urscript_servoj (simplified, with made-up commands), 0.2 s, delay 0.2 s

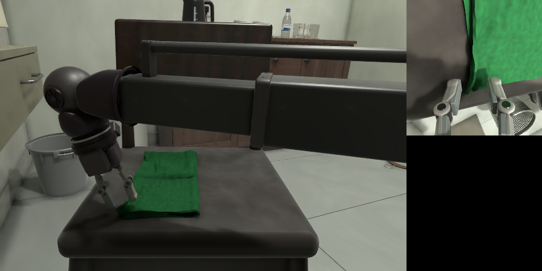R joints -47 155 154 -7 -106 67, 569 520 495, -11 -29 -95, -35 -89 31, 27. Torso joints 180. Camera 135 590 755, 84 -44 -32, -46 -89 3
servoj([-0.8174, 0.155, 0.154, -0.1219, -1.8579, 1.1756])
rq_move(155)
set_torso([0.180])

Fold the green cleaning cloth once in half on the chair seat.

servoj([-0.8182, 0.155, 0.155, -0.1254, -1.8651, 1.1753])
set_torso([0.171])
